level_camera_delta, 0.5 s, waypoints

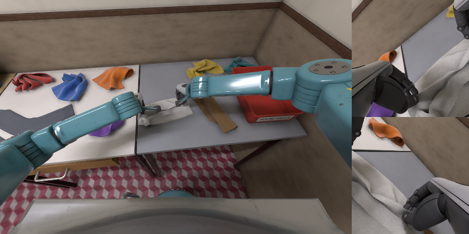R 26 519 423, -5 100 2, -36 -4 93, 0, tips 16 42 122, 21 56 124, 4 57 124. L -151 505 356, 3 100 5, 28 4 -96, 0, tips 15 -42 122, 21 -55 124, 4 -53 124. Base. Head 0 57. Camera 554, 0 84 54, 100 0 0

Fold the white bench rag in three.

R499489497499500500501t500503499i500498499m500501500 L500500500t501496499i500505498m500500499 B500500500
